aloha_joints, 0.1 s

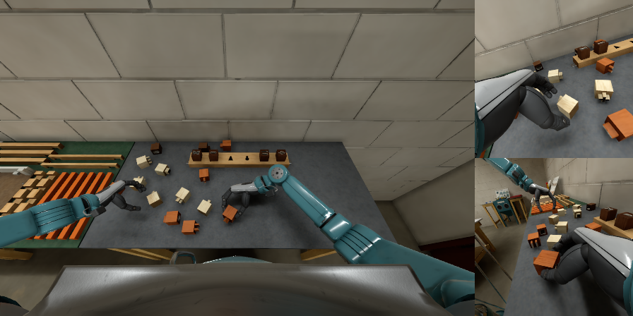R joints 22 13 -39 78 81 -72 -21, 307 22 55, -66 38 -65, 50 86 0, 34, tips 15 21 124, 21 70 125, 4 71 125. L joints -22 83 -21 113 16 -11 91, 347 363 84, 6 -43 -90, -99 -15 0, 59, tips 15 -10 125, 21 -83 126, 4 -84 125. Torso joints 432. Base. Camera 107 0 641, 61 0 -79, 0 -100 0
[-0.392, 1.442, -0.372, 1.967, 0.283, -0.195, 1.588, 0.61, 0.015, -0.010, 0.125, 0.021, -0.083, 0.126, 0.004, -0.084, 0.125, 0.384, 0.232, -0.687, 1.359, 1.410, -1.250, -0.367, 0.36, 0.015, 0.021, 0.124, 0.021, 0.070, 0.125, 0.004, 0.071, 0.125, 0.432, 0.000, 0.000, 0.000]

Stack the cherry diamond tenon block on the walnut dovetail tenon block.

[-0.469, 1.431, -0.291, 1.965, 0.243, -0.207, 1.651, 0.62, 0.015, -0.009, 0.125, 0.021, -0.084, 0.126, 0.004, -0.084, 0.125, 0.385, 0.237, -0.685, 1.381, 1.410, -1.257, -0.347, 0.20, 0.018, 0.047, 0.117, 0.020, 0.053, 0.120, 0.004, 0.061, 0.122, 0.432, 0.000, 0.000, 0.000]
